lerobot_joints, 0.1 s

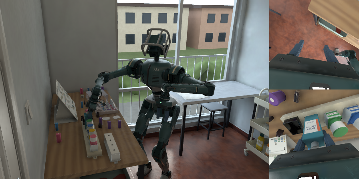R joints 80 23 -85 63 -117 81 -104, 640 -197 122, 28 -19 -94, 57 82 1, 54. L joints 83 71 -79 117 78 -87 27, 444 324 198, 25 5 -97, -31 -94 -13, 70. Torso joints 370. Base. Camera 1619 1010 853, -75 -58 -32, -62 79 1
{"right_j1.pos": 80.5, "right_j2.pos": 23.5, "right_j3.pos": -85.4, "right_j4.pos": 63.4, "right_j5.pos": -117.4, "right_j6.pos": 81.3, "right_j7.pos": -103.5, "right_grip.pos": 49, "left_j1.pos": 83.3, "left_j2.pos": 70.8, "left_j3.pos": -79.4, "left_j4.pos": 117.0, "left_j5.pos": 77.7, "left_j6.pos": -86.7, "left_j7.pos": 26.8, "left_grip.pos": 63, "t1.pos": 369.5, "forward.pos": 0.0, "left.pos": 0.0, "turn_left.pos": 0.0}

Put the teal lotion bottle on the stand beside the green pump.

{"right_j1.pos": 79.4, "right_j2.pos": 23.2, "right_j3.pos": -85.9, "right_j4.pos": 62.9, "right_j5.pos": -118.0, "right_j6.pos": 79.9, "right_j7.pos": -103.2, "right_grip.pos": 34, "left_j1.pos": 83.3, "left_j2.pos": 70.9, "left_j3.pos": -79.4, "left_j4.pos": 117.1, "left_j5.pos": 77.6, "left_j6.pos": -86.7, "left_j7.pos": 26.9, "left_grip.pos": 63, "t1.pos": 369.6, "forward.pos": 0.0, "left.pos": 0.2, "turn_left.pos": 0.0}
